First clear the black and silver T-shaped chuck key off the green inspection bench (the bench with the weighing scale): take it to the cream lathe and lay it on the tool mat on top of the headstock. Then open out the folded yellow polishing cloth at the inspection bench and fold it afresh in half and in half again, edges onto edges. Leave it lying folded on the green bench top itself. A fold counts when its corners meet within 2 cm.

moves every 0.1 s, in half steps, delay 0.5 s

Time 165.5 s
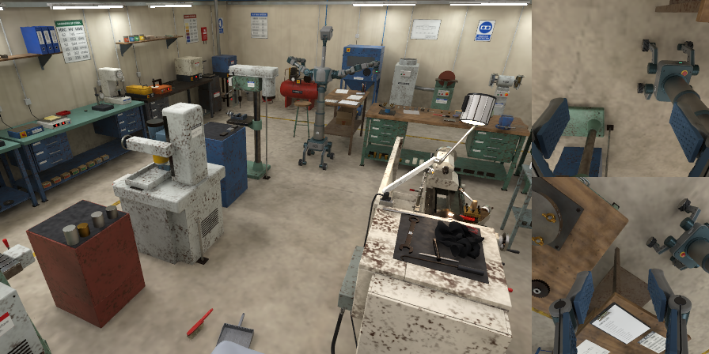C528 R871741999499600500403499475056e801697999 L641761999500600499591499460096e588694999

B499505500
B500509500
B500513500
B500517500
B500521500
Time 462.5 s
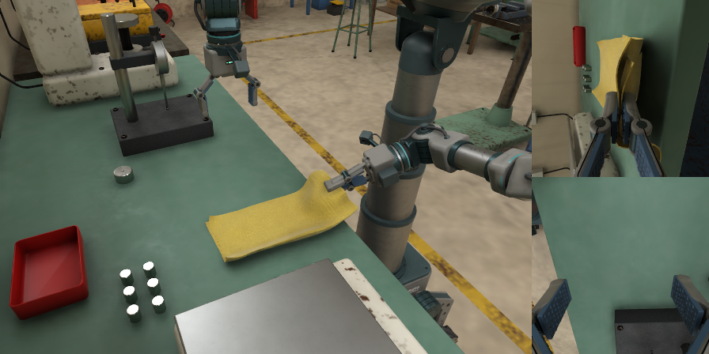C536 R477592434500600500409500458096e476534514 L532626410410540482537591517003e609577352

L456470480515500466500
L455474481515500466500
L456476483515500469500
L460474484514500470500
L470480489512500477500
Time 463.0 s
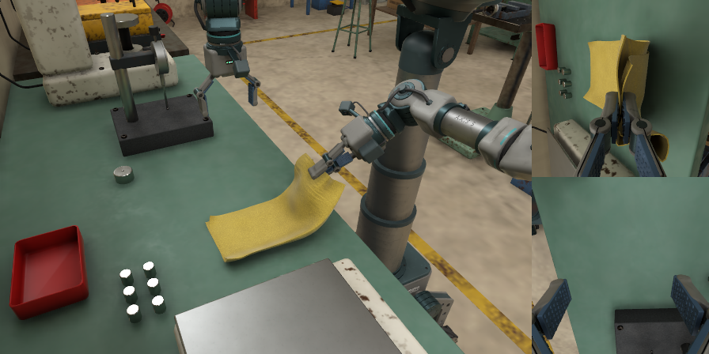C536 R477592434500600500409500458096e476534514 L522614406427567490563573528003e601565343

L482486494507500483500
L494492500503500492500
hold
L503498503
hold
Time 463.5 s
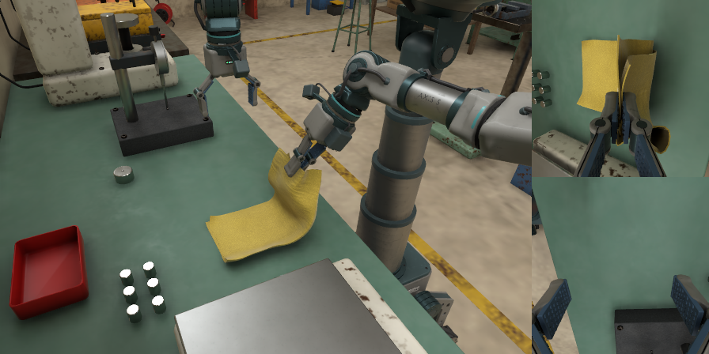C536 R477592434500600500409500458096e476534514 L509607400450587501581546537003e588553338

hold
hold
hold
hold
hold
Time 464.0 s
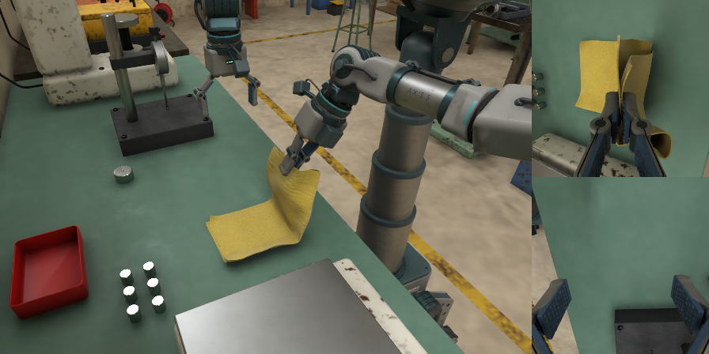C536 R477592434500600500409500458096e476534514 L508607399453588502582542538003e586552338

L500496503502504496500
L498496501502508490500
L494498500503512482500
L492498499505516475500e467474499
L490496498508520472500
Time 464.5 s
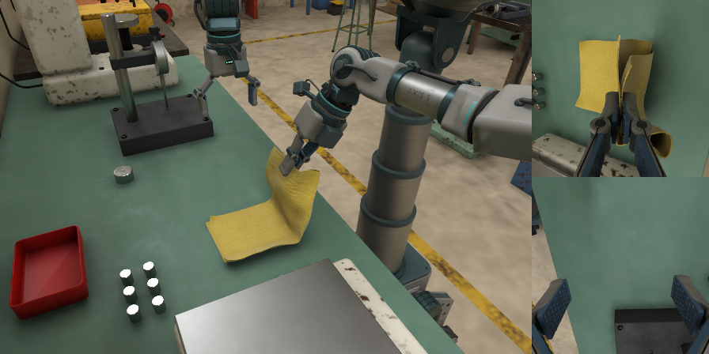C536 R477592434500600500409500458096e476534514 L508607399453588502582542538003e586552338

L490496498506522471500
L490496498508520469500
L490496498508518469500
L487500498511514470500
L483502496512508468500
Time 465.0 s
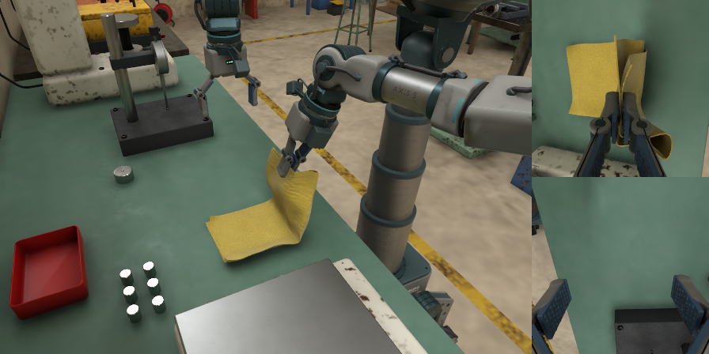C536 R477592434500600500409500458096e476534514 L507607399470595511592526528003e581547338

L482504494512504468500
L482504494514500470500
L486504496510500478500
L493500498507500486500
L498498501502500493500
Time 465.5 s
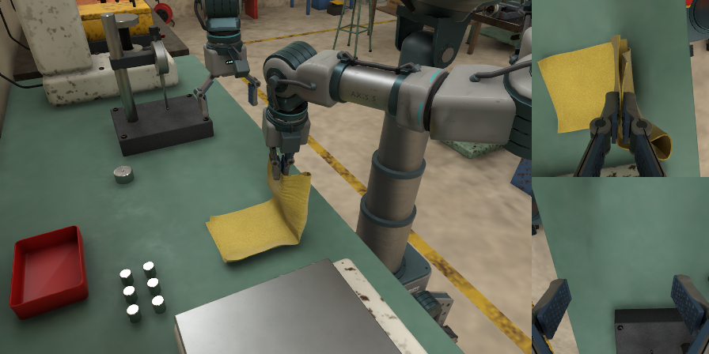C536 R477592434500600500409500458096e476534514 L503607397501597522599496515003e570545342

hold
hold
hold
hold
hold
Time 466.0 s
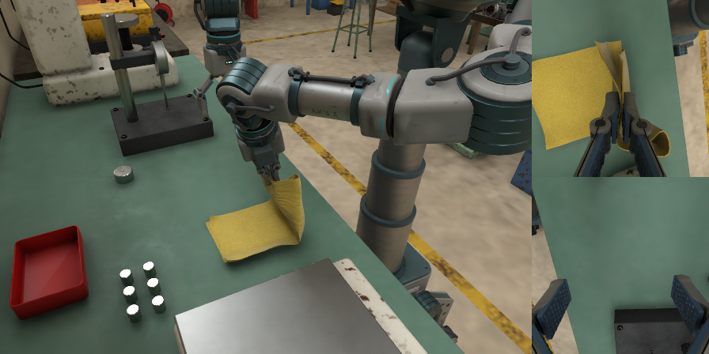C536 R477592434500600500409500458096e476534514 L499609396518593530596477514003e563546347

hold
hold
hold
L497500500
L490506495502498499500
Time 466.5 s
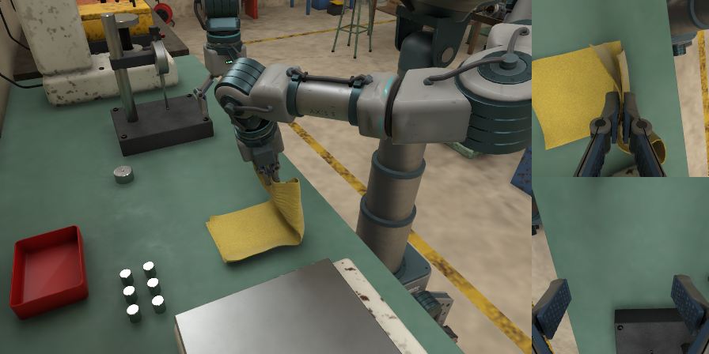C536 R477592434500600500409500458096e476534514 L499609396518594530596477514003e562546347

L482514492500496497500
L474520488500496497500
L470524486500496497500
L468526488499494496500
L468528488497492497500
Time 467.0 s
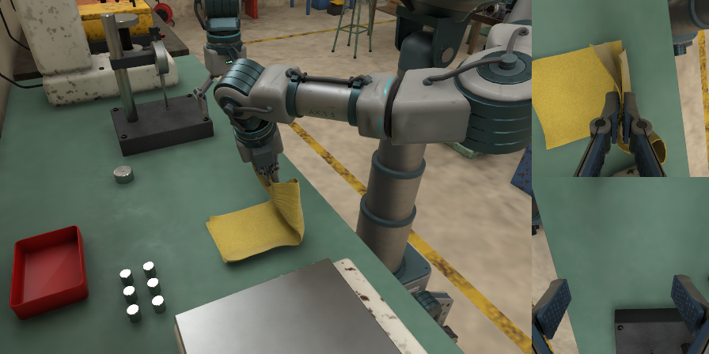C536 R477592434500600500409500458096e476534514 L499609395518594530596477514003e562546347

L471530488497490500500
L474530488497490500500
L475528490497490500500
L481520493497492500500
L489512496497494500500
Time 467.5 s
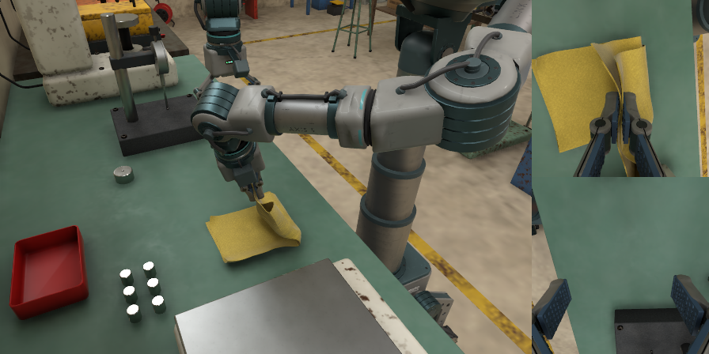C536 R477592434500600500409500458096e476534514 L490617391521592532594472519003e555549354

hold
hold
L503496500498500501500
hold
hold
